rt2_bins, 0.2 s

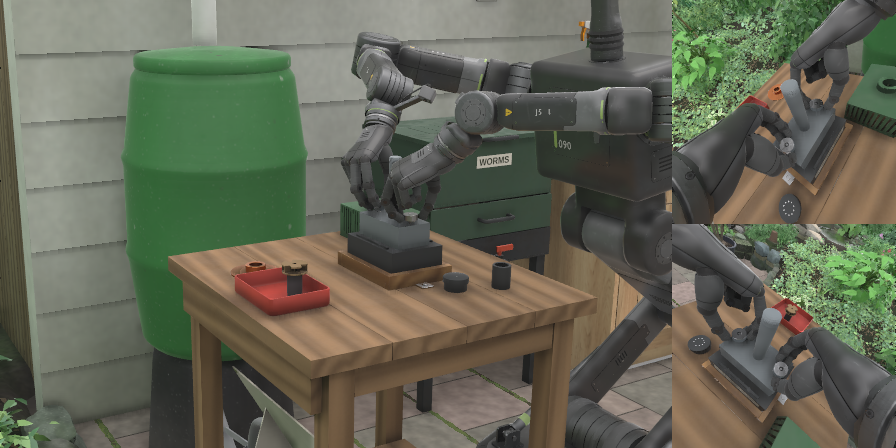R 532 -52 120, -9 26 -96, 96 29 -1, 25, tips 16 26 125, 25 66 126, 7 67 126, -10 43 56, -22 42 51. L 531 48 120, -15 -24 -96, -85 53 0, 25, tips 15 -27 124, 24 -67 126, 6 -66 126, -10 -43 56, -22 -42 51. Base. Camera 1423 1341 519, -48 -84 -26, -87 50 1

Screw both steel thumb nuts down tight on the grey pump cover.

0 128 128 128 137 130 176 180 128 128 128 128 129 128 128 128 128 128 128 128 128 128 128 128 128 128 121 132 178 177 128 129 128 128 128 128 128 126 128 128 129 131 128 129 131 128 128 128
